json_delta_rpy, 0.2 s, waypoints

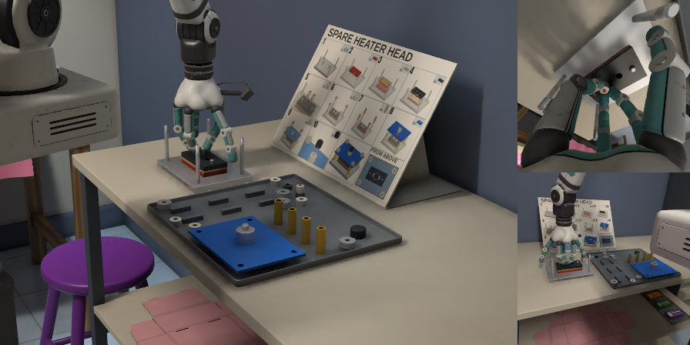R 562 216 54, 0 0 -100, -98 21 0, 10, tips 0 -13 146, 89 -29 145, 8 11 146, -7 10 146, -89 -29 145. Base. Camera -484 -1125 645, 63 69 -36, 74 -67 1

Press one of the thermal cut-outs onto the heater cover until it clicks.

{"arm": {"position": {"x": -0.8, "y": -0.4, "z": -8.5}, "grip": 0.00, "thumb": {"thumb_x": 0.0, "thumb_y": 16.9, "thumb_z": -10.5}, "index": {"index_x": -0.4, "index_y": 0.1, "index_z": 0.2}, "middle": {"middle_x": -10.1, "middle_y": -14.1, "middle_z": -10.0}, "ring": {"ring_x": 8.7, "ring_y": -12.1, "ring_z": -8.9}, "little": {"little_x": 0.0, "little_y": -0.2, "little_z": -0.3}}, "base": {"forward": 0.0, "left": 0.1, "turn_left": 0.0}}
